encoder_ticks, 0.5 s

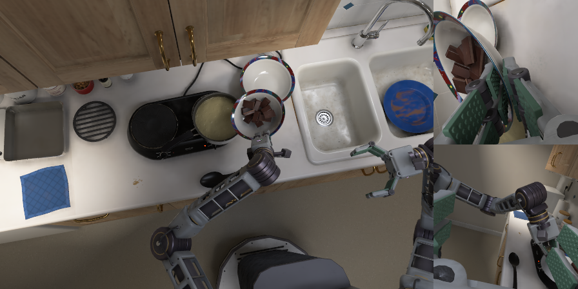R joints 32 42 4 117 -49 81 -33, 438 -185 435, -7 100 -7, 100 7 -4, 112. L joints 63 26 -50 109 -136 92 -23, 639 24 239, 60 -23 -77, -80 -19 -57, 7. Torso joints 383. Camera 345 238 1368, 25 -5 -97, -17 -98 0
2414,2528,2098,3382,1492,2966,1677,112,2767,2346,1475,3283,500,3093,1785,7,383

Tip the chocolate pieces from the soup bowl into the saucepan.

2413,2528,2099,3382,1492,2966,1677,112,2681,2398,1613,3274,651,2987,1785,0,383
